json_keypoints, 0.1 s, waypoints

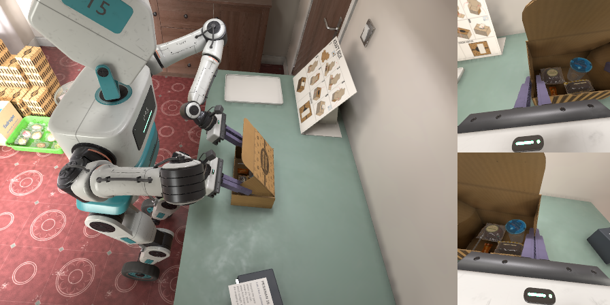R 489 -98 103, 88 0 -48, -1 -100 -1, 1. L 472 110 105, 80 1 -59, 2 -100 1, 14. Base. Camera 418 -590 927, -1 62 -78, 100 8 5
{"right": {"points": [384.2, -97.8, 160.6, 489.5, -87.5, 103.0, 489.4, -108.6, 102.9]}, "left": {"points": [375.3, 108.3, 176.9, 472.1, 93.0, 105.6, 471.3, 127.0, 105.3]}, "base": [0.0, 0.0, 0.000]}

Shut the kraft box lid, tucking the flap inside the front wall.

{"right": {"points": [385.2, -99.0, 160.6, 490.0, -89.3, 102.0, 489.8, -109.3, 101.9]}, "left": {"points": [364.9, 106.4, 197.5, 442.2, 90.6, 105.6, 441.4, 124.7, 105.4]}, "base": [-0.7, 0.0, 0.000]}
